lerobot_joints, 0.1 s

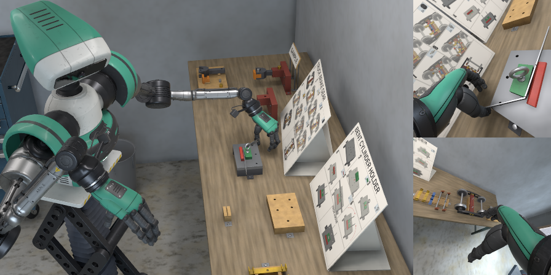R joints 52 79 -6 104 81 -101 15, 400 -434 490, 0 0 -100, 100 0 0, 96, tips 15 -12 123, 21 106 124, 4 106 125, -13 107 122, -28 104 102. L joints 9 49 9 62 73 -59 -51, 445 568 35, 1 0 -100, -96 26 -1, 42, tips 10 -9 125, 24 -65 126, 6 -65 125, -10 -40 66, -22 -39 60. Torso joints 386. Base. Camera 935 -1315 1425, -30 77 -57, 94 33 -4
{"right_j1.pos": 52.0, "right_j2.pos": 78.5, "right_j3.pos": -6.0, "right_j4.pos": 103.7, "right_j5.pos": 81.1, "right_j6.pos": -100.7, "right_j7.pos": 15.0, "right_grip.pos": 100, "right_thumb_x.pos": 14.9, "right_thumb_y.pos": -12.0, "right_thumb_z.pos": 123.1, "right_index_x.pos": 21.1, "right_index_y.pos": 105.6, "right_index_z.pos": 124.2, "right_middle_x.pos": 3.9, "right_middle_y.pos": 106.3, "right_middle_z.pos": 125.3, "right_ring_x.pos": -12.5, "right_ring_y.pos": 106.7, "right_ring_z.pos": 121.6, "right_little_x.pos": -28.2, "right_little_y.pos": 104.4, "right_little_z.pos": 102.2, "left_j1.pos": 8.8, "left_j2.pos": 48.7, "left_j3.pos": 8.9, "left_j4.pos": 62.0, "left_j5.pos": 73.5, "left_j6.pos": -58.7, "left_j7.pos": -50.8, "left_grip.pos": 43, "left_thumb_x.pos": 9.7, "left_thumb_y.pos": -8.5, "left_thumb_z.pos": 124.8, "left_index_x.pos": 24.1, "left_index_y.pos": -65.1, "left_index_z.pos": 125.5, "left_middle_x.pos": 6.4, "left_middle_y.pos": -65.4, "left_middle_z.pos": 124.9, "left_ring_x.pos": -10.1, "left_ring_y.pos": -39.9, "left_ring_z.pos": 65.7, "left_little_x.pos": -21.6, "left_little_y.pos": -39.0, "left_little_z.pos": 59.8, "t1.pos": 386.0, "forward.pos": 0.0, "left.pos": 0.0, "turn_left.pos": 0.0}

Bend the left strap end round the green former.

{"right_j1.pos": 52.0, "right_j2.pos": 78.5, "right_j3.pos": -6.0, "right_j4.pos": 103.7, "right_j5.pos": 81.1, "right_j6.pos": -100.7, "right_j7.pos": 15.0, "right_grip.pos": 100, "right_thumb_x.pos": 14.9, "right_thumb_y.pos": -12.0, "right_thumb_z.pos": 123.1, "right_index_x.pos": 21.1, "right_index_y.pos": 105.6, "right_index_z.pos": 124.3, "right_middle_x.pos": 3.9, "right_middle_y.pos": 106.3, "right_middle_z.pos": 125.3, "right_ring_x.pos": -12.6, "right_ring_y.pos": 106.7, "right_ring_z.pos": 121.6, "right_little_x.pos": -28.2, "right_little_y.pos": 104.3, "right_little_z.pos": 102.2, "left_j1.pos": 16.7, "left_j2.pos": 47.2, "left_j3.pos": 3.6, "left_j4.pos": 57.6, "left_j5.pos": 74.2, "left_j6.pos": -62.3, "left_j7.pos": -57.8, "left_grip.pos": 27, "left_thumb_x.pos": 16.9, "left_thumb_y.pos": -54.3, "left_thumb_z.pos": 116.7, "left_index_x.pos": 24.1, "left_index_y.pos": -65.0, "left_index_z.pos": 125.5, "left_middle_x.pos": 6.4, "left_middle_y.pos": -65.4, "left_middle_z.pos": 124.9, "left_ring_x.pos": -10.1, "left_ring_y.pos": -40.0, "left_ring_z.pos": 65.7, "left_little_x.pos": -21.7, "left_little_y.pos": -39.0, "left_little_z.pos": 59.5, "t1.pos": 386.0, "forward.pos": -0.2, "left.pos": -0.1, "turn_left.pos": 0.0}
